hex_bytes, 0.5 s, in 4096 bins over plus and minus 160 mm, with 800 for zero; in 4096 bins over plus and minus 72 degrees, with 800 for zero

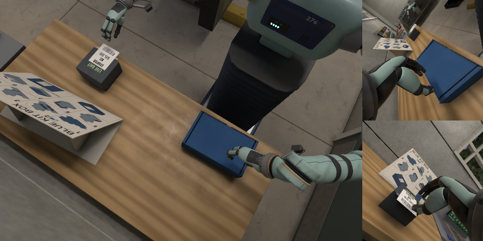R -224 748 556, -32 80 -51, -42 -60 -68, 30, tips 13 18 105, 18 61 106, 4 60 105. L 214 734 107, -2 100 -5, 86 0 -51, 40, tips 13 -13 105, 18 -65 106, 3 -65 105. Base. Camera 1732, 4 95 30, 100 -4 0

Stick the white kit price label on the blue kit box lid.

8017348F5696803800A168008008008008008008008008007FE8057FF80080080082F800800800800800800800800800800800800
